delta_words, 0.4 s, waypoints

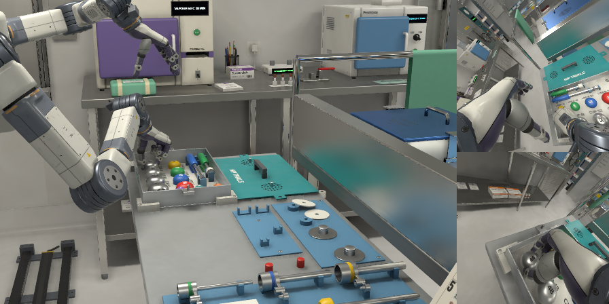R -231 503 1553, -13 99 11, 67 1 75, 23, tips 15 20 124, 15 72 126, 6 45 63, -10 42 56, -22 41 51. L -203 233 1551, 0 100 0, -88 0 -47, 96, tips 15 12 123, 21 -106 124, 4 -106 125, -13 -107 122, -28 -104 102. Base. Camera 526, 0 29 96, 100 1 0

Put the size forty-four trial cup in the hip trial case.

R down 2 tipaway 0 open 5t499496500i500504500m500499501r500499500l500500500 L right 0
